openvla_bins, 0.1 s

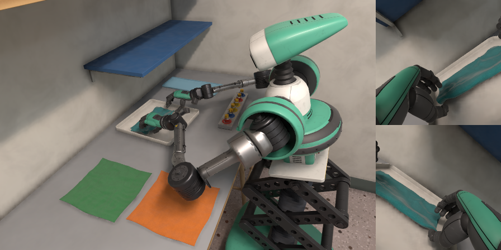R -82 -92 1421, -45 65 60, -81 -58 2, 37, tips 15 21 124, 21 73 125, 4 73 125, -12 73 122, -28 75 110. L -178 13 1272, -36 53 77, 74 66 -11, 37, tips 15 -21 124, 21 -73 126, 4 -73 125, -13 -73 122, -28 -75 109. Base. Camera 760, -5 -83 -56

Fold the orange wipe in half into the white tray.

131 126 124 128 130 128 109 128 128 128 128 128 128 128 128 128 128 128 128 128 128 128 131 126 124 128 129 127 108 128 128 128 128 128 128 128 128 128 128 128 128 128 128 128 128 128 128
